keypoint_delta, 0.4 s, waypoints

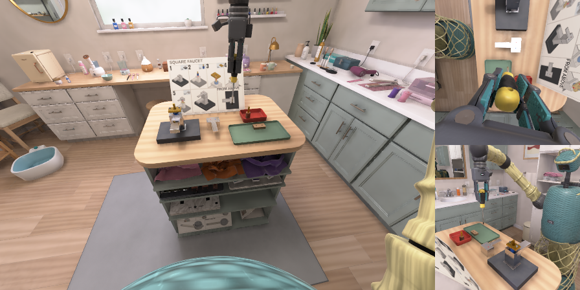R 63 164 650, -3 100 0, 13 0 99, 31. Base. Camera 463, -2 65 76, 100 2 0

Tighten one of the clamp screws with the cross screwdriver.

R336475494522500510489500489 B500500500
